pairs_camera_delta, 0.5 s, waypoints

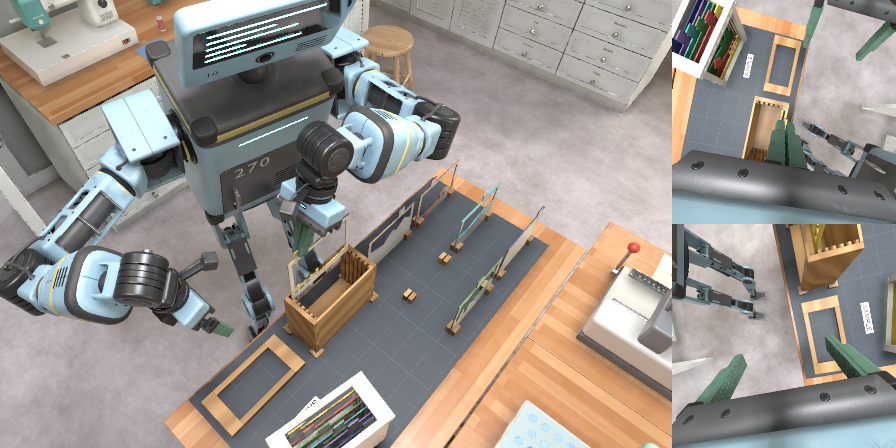R -244 164 905, 22 39 90, 75 52 -41, 110. L -65 44 881, -23 78 58, -74 -53 42, 1. Base. Camera 1004, 0 -62 -78

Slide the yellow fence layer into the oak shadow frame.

R: position x=+0 y=+0 z=+0 | L: position x=-1 y=+44 z=+57 rotation rx=-0.5 ry=+0.6 rz=-0.5 grip=-1 | base forward=+0 left=+0 turn_left=+0.0
